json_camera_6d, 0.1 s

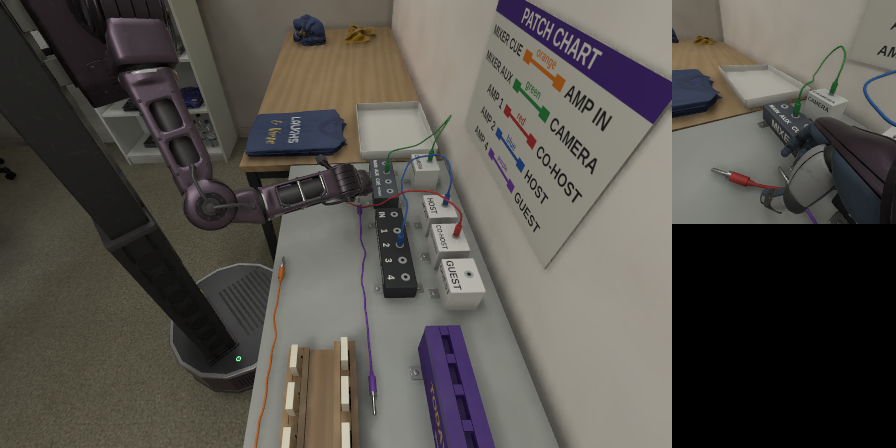R 37 -97 856, -28 27 92, 80 -46 38, 28, tips 13 11 104, 13 67 105, 5 37 62, -9 34 55, -18 32 50. Base. Camera 630, -4 -69 -72
{"arm": {"position": [0.037, -0.097, 0.856], "rotation": [-0.529, -0.844, 0.089, 0.802, -0.462, 0.378], "gripper": 0.028, "thumb": [0.013, 0.011, 0.104], "index": [0.013, 0.067, 0.105], "middle": [0.005, 0.037, 0.062], "ring": [-0.009, 0.034, 0.055], "little": [-0.018, 0.032, 0.050]}, "base": [0.000, 0.000, 0.000]}

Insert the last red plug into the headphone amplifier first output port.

{"arm": {"position": [0.030, -0.093, 0.876], "rotation": [-0.581, -0.811, 0.070, 0.752, -0.501, 0.429], "gripper": 0.028, "thumb": [0.013, 0.012, 0.105], "index": [0.013, 0.066, 0.106], "middle": [0.005, 0.037, 0.062], "ring": [-0.008, 0.034, 0.055], "little": [-0.018, 0.032, 0.050]}, "base": [0.000, 0.000, 0.000]}
